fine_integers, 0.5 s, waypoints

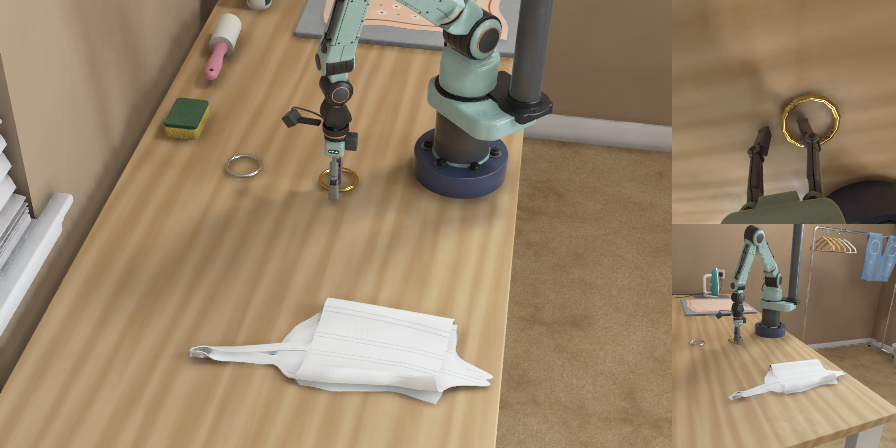R 225 -75 18, 0 0 -100, -67 -74 0, 36. Camera 1136 1229 1216, -45 -64 -63, -82 57 1
22455,-7532,1849,-29288,11298,-37,3570

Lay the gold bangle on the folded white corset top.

22443,-7536,1852,-29287,11298,-32,0
